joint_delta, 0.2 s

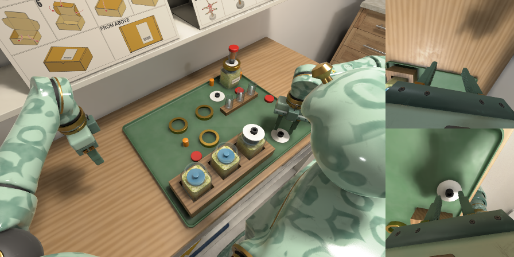R joints 100 77 -90 142 -118 103 -87, 323 -267 50, -6 11 -99, -87 -49 0, 40. L joints 132 47 -114 84 -106 112 -94, 551 319 180, 0 1 -100, 100 -1 0, 60. Torso joints 264. Base. Camera 135 260 662, 51 -34 -79, -59 -80 -4

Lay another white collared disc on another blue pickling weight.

R475497487500478474514490 L500500500501500500500500
